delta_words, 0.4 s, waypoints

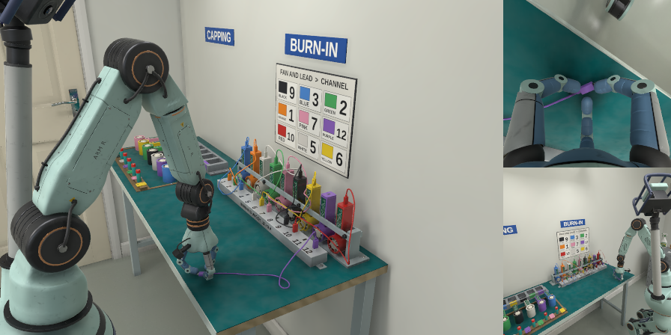R -138 677 927, 3 100 0, -50 2 86, 23, tips 0 -20 133, 17 10 132, -17 10 133. Base. Camera 683, 0 37 93, 100 1 0

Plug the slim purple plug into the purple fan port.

R down 5 tipaway 0 close 1t500499500i500500500m500500500 B500500500
